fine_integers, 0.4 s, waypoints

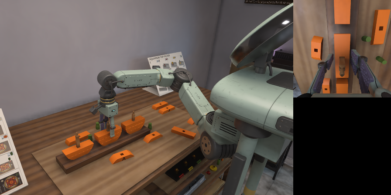R 663 194 100, 0 0 -100, 100 -3 0, 50. Base. Camera -35 686 654, 63 -66 -41, -71 -71 6
66331,19394,9977,-22573,-21814,63,5007,0,0,0

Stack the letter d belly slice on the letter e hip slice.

66332,19390,10881,-22570,-21819,63,5844,-4,-2,0
